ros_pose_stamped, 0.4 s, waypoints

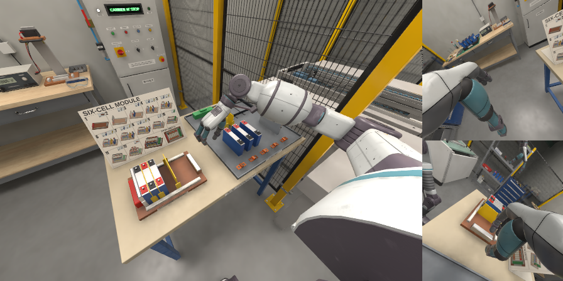R 572 -244 161, 11 13 -99, -12 99 11, 37, tips 22 29 153, 30 87 154, 5 87 154. L 456 519 329, 1 0 -100, -94 -34 0, 119, tips 21 13 152, 30 -130 154, 6 -130 154. Base. Head -28 46. Camera 169 -38 618, 61 -33 -72, -47 -88 0
right_pose: {position: {x: 0.5717, y: -0.2440, z: 0.1614}, orientation: {x: -0.056, y: 0.995, z: 0.060, w: 0.057}}
right_gripper: {position: 0.0371}
right_thumb: {thumb_x: 0.0216, thumb_y: 0.0293, thumb_z: 0.1528}
right_index: {index_x: 0.0297, index_y: 0.0865, index_z: 0.1544}
right_middle: {middle_x: 0.0053, middle_y: 0.0872, middle_z: 0.1544}
left_pose: {position: {x: 0.4564, y: 0.5189, z: 0.3295}, orientation: {x: 0.819, y: -0.573, z: 0.004, w: 0.000}}
left_gripper: {position: 0.1190}
left_thumb: {thumb_x: 0.0214, thumb_y: 0.0135, thumb_z: 0.1519}
left_index: {index_x: 0.0299, index_y: -0.1296, index_z: 0.1536}
left_middle: {middle_x: 0.0058, middle_y: -0.1301, middle_z: 0.1545}
base: {forward: 0.0000, left: 0.0000, turn_left: 0.000}
head: {pan: -0.488, tilt: 0.802}

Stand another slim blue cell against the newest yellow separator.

right_pose: {position: {x: 0.5852, y: -0.3960, z: 0.1280}, orientation: {x: -0.050, y: 0.999, z: 0.016, w: 0.000}}
right_thumb: {thumb_x: 0.0218, thumb_y: 0.0294, thumb_z: 0.1528}
right_index: {index_x: 0.0296, index_y: 0.0866, index_z: 0.1544}
right_middle: {middle_x: 0.0053, middle_y: 0.0864, middle_z: 0.1543}
left_pose: {position: {x: 0.4561, y: 0.5189, z: 0.3297}, orientation: {x: 0.819, y: -0.573, z: 0.004, w: 0.000}}
left_thumb: {thumb_x: 0.0213, thumb_y: 0.0135, thumb_z: 0.1519}
base: {forward: -0.0002, left: -0.0002, turn_left: 0.000}
